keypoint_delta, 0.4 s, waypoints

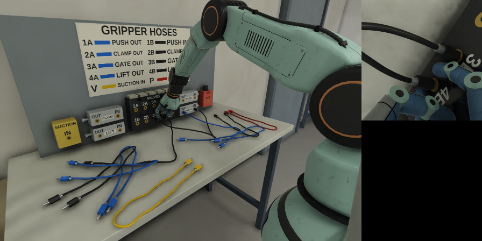R -84 358 929, -29 89 34, -57 -45 69, 35, tips 0 29 102, 24 11 148, -19 11 147. Base. Camera 413, 0 37 93, 100 1 0

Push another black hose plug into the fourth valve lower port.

R512498485504502495498499502t500500500i496501498m496500499 B500500500
